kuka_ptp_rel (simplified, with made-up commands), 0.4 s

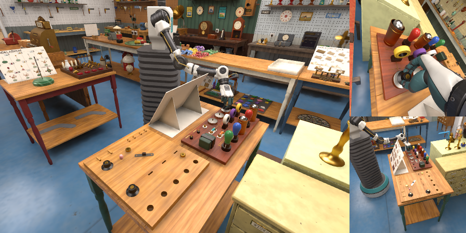R joints 27 16 57 -21 -69 69, 525 -468 50, 0 0 -100, 34 -94 0, 22, tips 15 26 124, 24 63 126, 6 65 125, -10 43 56, -22 42 51. Torso joints 445. Base. Camera 335 -1573 597, -12 85 -51, 99 15 1

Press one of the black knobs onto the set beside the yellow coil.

PTP_REL {A1 -0.30, A2 0.13, A3 1.27, A4 0.27, A5 -0.91, A6 -0.35}
GRIP(7.7)
SET_thumb({thumb_x -1.1, thumb_y -0.4, thumb_z 0.0})
